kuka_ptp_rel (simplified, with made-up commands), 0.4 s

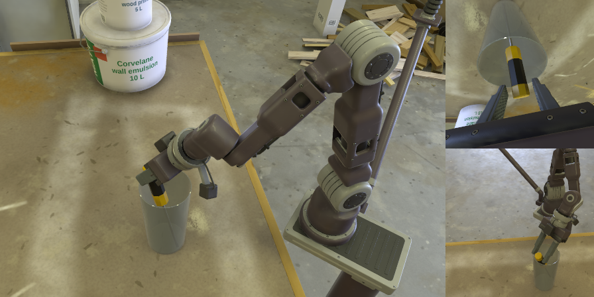R joints -51 9 -1 130 -58 36 106, 461 181 220, 57 -9 -81, 16 99 0, 48. Camera 100 615 878, 30 -63 -72, -86 -51 9

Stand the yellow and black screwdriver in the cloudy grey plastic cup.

PTP_REL {A1 -0.75, A2 -1.97, A3 1.32, A4 -1.33, A5 3.83, A6 3.11, A7 -3.09}
GRIP(47.7)
